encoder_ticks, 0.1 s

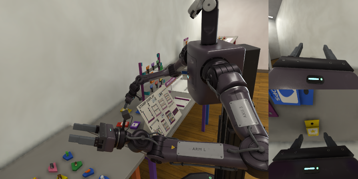R joints 13 53 -16 70 -41 -34 -99, 549 -530 61, 44 -21 -88, 43 90 0, 73. L joints -3 66 -15 112 43 -14 40, 604 416 483, 92 14 37, 22 -96 -17, 74. Torso joints 784. Base. Camera 372 872 800, 6 -92 -39, -99 -2 -11
2198,2649,1866,2847,1578,1657,920,73,2016,2803,1878,3317,2532,1890,2507,74,784,0,0,2048

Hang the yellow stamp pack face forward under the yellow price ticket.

2221,2635,1849,2810,1594,1667,895,73,2017,2802,1877,3316,2531,1890,2506,74,784,0,0,2048
